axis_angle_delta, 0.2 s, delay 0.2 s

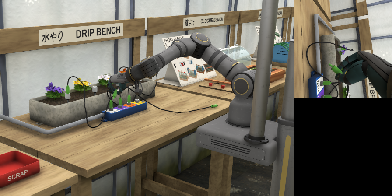R 481 311 153, 48 -40 -78, 84 48 27, 7, tips 13 29 104, 20 49 105, 5 47 105. Base. Camera -608 1555 580, 58 -77 -26, -80 -61 3

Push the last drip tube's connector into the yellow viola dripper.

position: 9.5 -4.5 2.6; rotation: -0.68 -0.53 0.51 31.3; gripper: 0.0; thumb: 0.2 1.8 -0.7; index: -0.2 -0.8 -0.4; middle: 0.0 -0.9 -0.4
base: 0.0 0.0 0.0
